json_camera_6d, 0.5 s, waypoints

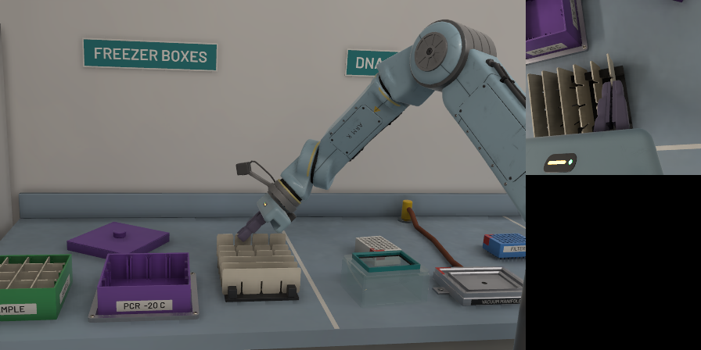R -35 111 1083, -73 68 5, -15 -23 96, 1. Camera 419, 4 -97 -23
{"arm": {"position": [-0.035, 0.111, 1.083], "rotation": [-0.669, -0.692, -0.270, -0.149, -0.231, 0.962], "gripper": 0.001}}

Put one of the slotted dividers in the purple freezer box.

{"arm": {"position": [-0.089, 0.066, 1.031], "rotation": [-0.670, -0.691, -0.271, -0.150, -0.232, 0.961], "gripper": 0.000}}
